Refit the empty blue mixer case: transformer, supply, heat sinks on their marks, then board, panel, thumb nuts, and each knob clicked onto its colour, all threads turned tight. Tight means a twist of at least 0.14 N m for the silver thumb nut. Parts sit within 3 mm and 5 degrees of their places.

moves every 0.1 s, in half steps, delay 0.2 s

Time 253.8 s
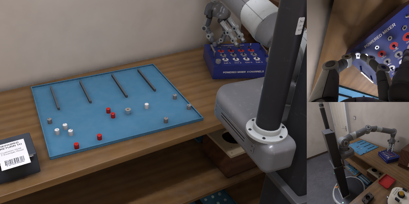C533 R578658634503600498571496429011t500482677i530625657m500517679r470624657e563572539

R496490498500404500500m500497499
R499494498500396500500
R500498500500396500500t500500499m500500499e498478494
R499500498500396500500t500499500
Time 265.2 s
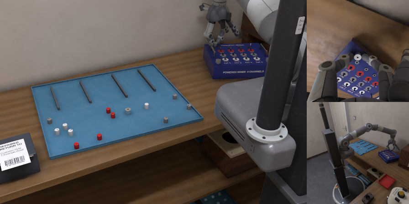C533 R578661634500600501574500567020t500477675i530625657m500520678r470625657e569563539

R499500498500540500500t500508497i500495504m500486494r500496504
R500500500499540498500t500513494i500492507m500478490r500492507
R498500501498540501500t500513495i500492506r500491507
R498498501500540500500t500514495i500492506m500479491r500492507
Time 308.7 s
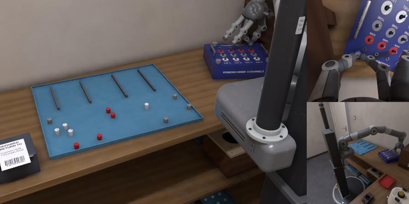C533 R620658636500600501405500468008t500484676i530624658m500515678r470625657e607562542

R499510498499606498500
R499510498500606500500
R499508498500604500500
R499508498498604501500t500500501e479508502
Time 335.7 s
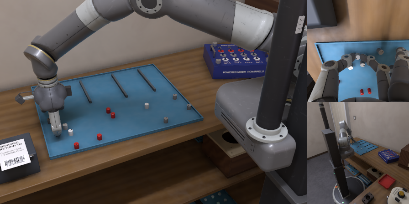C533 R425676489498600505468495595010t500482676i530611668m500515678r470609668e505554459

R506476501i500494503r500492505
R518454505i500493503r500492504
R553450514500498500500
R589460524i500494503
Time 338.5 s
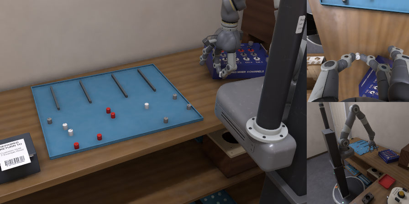C533 R574657556497600504460495591010t500482676i530594676m500515678r470595676e579506495

R591492591
R591492591502498499500
R592492592
R588494590
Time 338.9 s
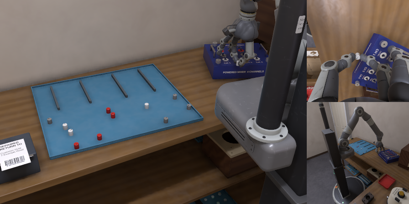C533 R594655576497600504458496591010t500482676i530594676m500515678r470595676e588512506

R581494583502498499500
R570496571
R547506548
R523514523
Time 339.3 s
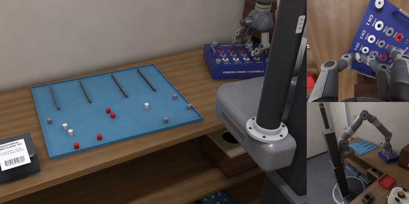C533 R614653595498600504457496590010t500482676i530594676m500515678r470595676e596521517

R508512509
R504506502
hold
hold
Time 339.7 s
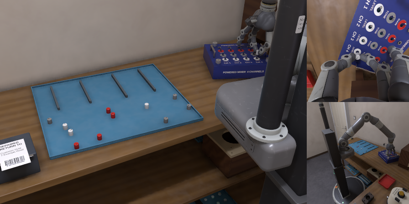C533 R619656601498600504457495590010t500482676i530594676m500515678r470595676e600526522

R497500499
hold
hold
hold
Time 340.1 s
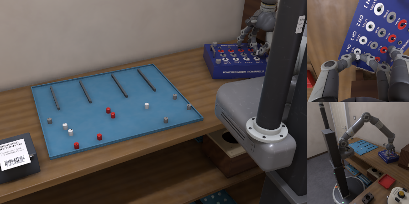C533 R619656601498600504457495590010t500482676i530594676m500515678r470595676e600526522

hold
R497508499
R496514501
R497516499498498501500
R500514500
R500508500500500500500
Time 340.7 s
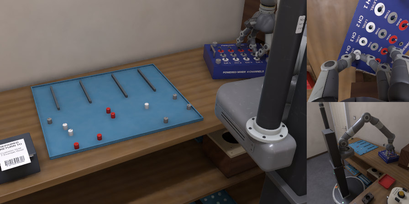C533 R618658601498600504457495590010t500482676i530594676m500515678r470595676e600527523

hold
hold
hold
R500502500t500508497m500486494
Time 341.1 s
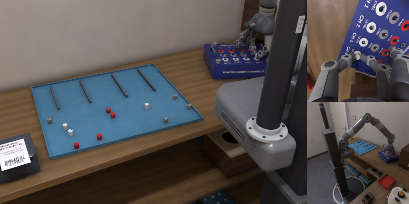C533 R618659600498600504456496590010t500482676i530594676m500515678r470595676e600528524

R500504500t500503499m500495498
Rt500499500m500501500
Rt500498500m500502500
R500492500t500497500m500503500
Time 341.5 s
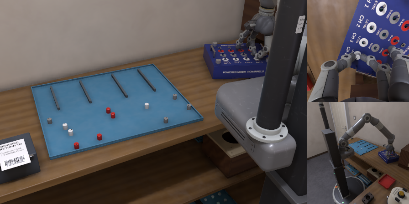C533 R618660600498600504456496590011t500481676i530594676m500516678r470595676e600528524

R500484500t500500499m500499500
R500480500t500499500m500501500
R500480500i500514493m500501500r500513493
R500486500i500520489r500520489
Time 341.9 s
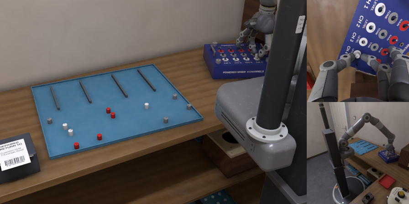C533 R618658600498600504456496590015t500480675i530594676m500518678r470595676e600527523

Rt500499500i500520488m500501500r500518490
Rt500499500i500516489r500514490
Rt500504500i500513490m500496500r500512490
Rm500495500
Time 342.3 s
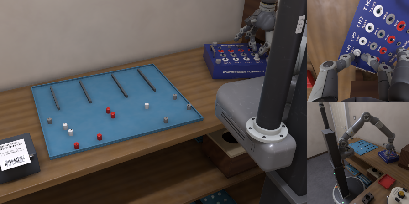C533 R618655600497600504456496590017t500479676i530614665m500519678r470614666e600526522

Rt500505500m500495500
Rt500505500i500501499m500495500
Rt500505500m500495500
Rt500505500m500495500
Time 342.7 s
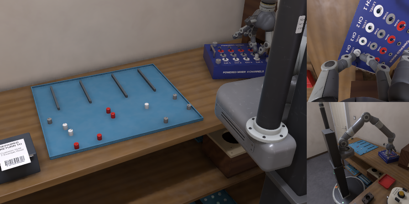C533 R618655600498600504456496590008t500483676i530625657m500515678r470624657e600526522

Rt500505500m500495500
Rt500505500m500496500
Rt500507497i500498501m500488495r500499502
R500502500t500511495i500493506m500481491r500494505
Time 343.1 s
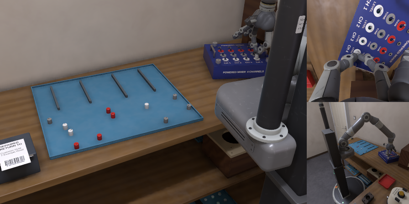C533 R618655600498600504456496590000t500488676i530625657m500509679r470624657e600526522

R500506500t500505498i500493506m500490496r500493506
R500514500t500502499i500492506m500495498r500492506
R502520499i500492506m500496498r500492506
R501530497t500502499i500493505r500492506
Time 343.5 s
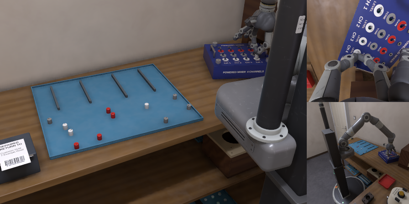C533 R618656601498600504456495590000t500489676i530618662m500508678r470619662e600526522

R501538497t500513494i500495503m500480491
R501538497t500525487i500496503m500465480r500495503
Rt500531482i500494504m500456471r500493504
Ri500492505r500492505
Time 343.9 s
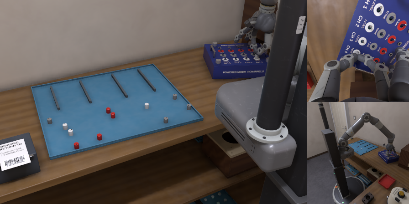C533 R618657601498600505456494590000t500489675i530610668m500507676r470610668e600527523

Rt500530483i500494503r500492505
R501534494t500529484m500457472r500493504
R501516494t500521489i500505497m500467481r500502498
R499496496t500505497i500515491m500489495r500515491
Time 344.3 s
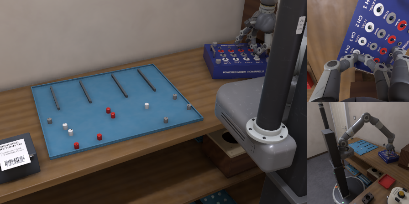C533 R618657601498600505456494590000t500490674i530602673m500507675r470601673e600527523

R492478488t500486501i500516489m500514502r500523484
R478464479t500485501i500514490m500516502
R451474456i500505495r500511491
R427496436t500493501i500506495e459460461
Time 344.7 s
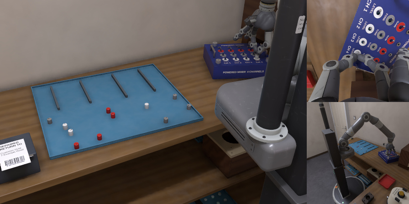C533 R617654599497600504456495590004t500485675i530616664m500512676r470617663e600525521

R413508422499498498500
R406510416
R406510416500498500500i500505496
R405512417
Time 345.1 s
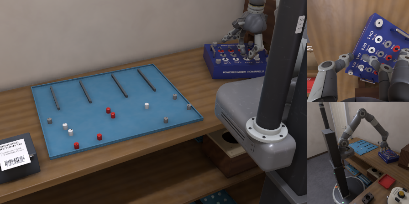C533 R600653584498600504456496589024t500475676i530621661m500523678r470625657e592516512

R403512421498498501500
R399512423
R397510427
R397510430498498501500
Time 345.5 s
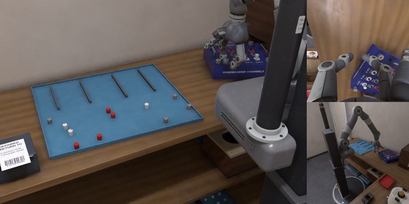C533 R579655566498600504455495589024t500475676i530624657m500523678r470625657e583510503

R394512434
R391512439
R387510444500498500500
R388510446
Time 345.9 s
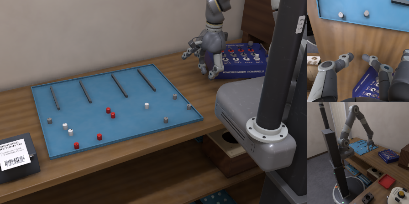C533 R555658551498600504454495589024t500475676i530625657m500523678r470625657e573507495

R386512450498498501500
R385512452498498501500
R384510454
R385512455500498500500
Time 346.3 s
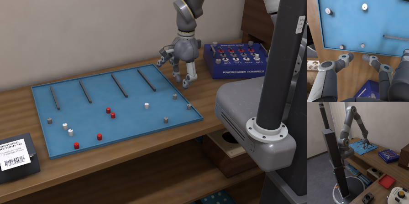C533 R529660539498600504453496588024t500475676i530625657m500523678r470625657e560509490

R395514460e439524474
R413518465501498502500
R447526478
R477530491
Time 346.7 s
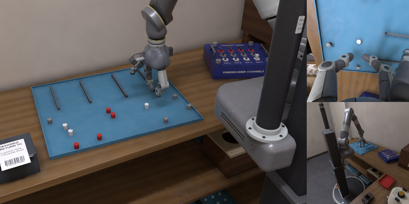C533 R505663530499600504452496588024t500475676i530625657m500523678r470625657e546514484

R494520499
hold
hold
hold
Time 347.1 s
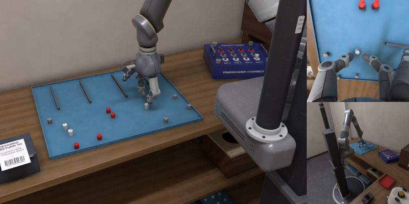C533 R500668528498600504452496587024t500475676i530625657m500523678r470625657e540518484

hold
R500516500
R500534500
R498538501t500503499i500499501m500495498r500498502
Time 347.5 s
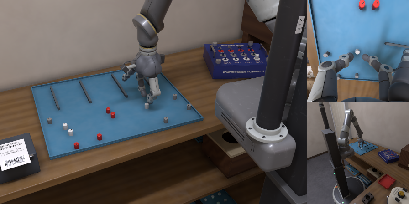C533 R500668528498600504451495587024t500475676i530625657m500523678r470625657e540518484

R498530501t500502500i500500499m500498500r500499500
R500516500t500504499i500499501m500494499r500498502
R500504500t500507498i500494505m500489497r500495505
Rt500500501i500501499m500501501r500501499
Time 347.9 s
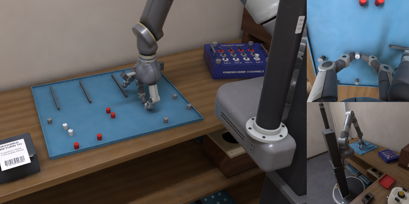C533 R500676528498600504452496587020t500477675i530624658m500520677r470623658e537522487

Rt500498501m500503502
Rt500502499i500502499m500497499r500502498
Rt500508497i500493505m500487495r500493505
Rt500511496m500483493
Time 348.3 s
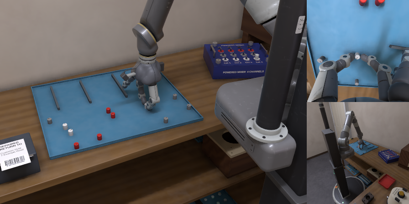C533 R500676528498600504451495587017t500478676i530624658m500519678r470623658e536523487

Ri500492506r500492506
Ri500492505m500487495r500492506
Ri500492505r500492505
Ri500492505r500492505
